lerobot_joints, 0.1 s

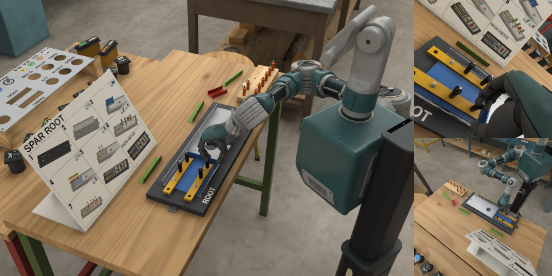R joints 76 10 -86 121 42 -89 77, 383 172 80, 1 2 -100, 86 51 2, 23, tips 15 27 125, 23 64 125, 6 64 125, -10 40 66, -21 39 60. Torso joints 693. Base. Camera -437 768 1013, 63 -44 -64, -58 -82 0
{"j1.pos": 76.0, "j2.pos": 9.7, "j3.pos": -86.4, "j4.pos": 120.8, "j5.pos": 41.6, "j6.pos": -89.0, "j7.pos": 76.8, "grip.pos": 24, "thumb_x.pos": 14.9, "thumb_y.pos": 26.8, "thumb_z.pos": 124.6, "index_x.pos": 23.5, "index_y.pos": 64.3, "index_z.pos": 124.9, "middle_x.pos": 6.1, "middle_y.pos": 64.5, "middle_z.pos": 124.7, "ring_x.pos": -10.1, "ring_y.pos": 39.8, "ring_z.pos": 66.1, "little_x.pos": -21.2, "little_y.pos": 38.9, "little_z.pos": 59.5, "t1.pos": 692.6, "forward.pos": 0.0, "left.pos": 0.0, "turn_left.pos": 0.0}

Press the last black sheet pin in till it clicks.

{"j1.pos": 75.7, "j2.pos": 9.5, "j3.pos": -86.8, "j4.pos": 120.2, "j5.pos": 42.3, "j6.pos": -89.1, "j7.pos": 76.5, "grip.pos": 27, "thumb_x.pos": 15.0, "thumb_y.pos": 26.9, "thumb_z.pos": 124.6, "index_x.pos": 22.9, "index_y.pos": 68.3, "index_z.pos": 126.3, "middle_x.pos": 6.2, "middle_y.pos": 67.9, "middle_z.pos": 126.6, "ring_x.pos": -10.2, "ring_y.pos": 39.8, "ring_z.pos": 66.0, "little_x.pos": -20.9, "little_y.pos": 38.8, "little_z.pos": 59.6, "t1.pos": 691.9, "forward.pos": 0.0, "left.pos": 0.0, "turn_left.pos": 0.0}
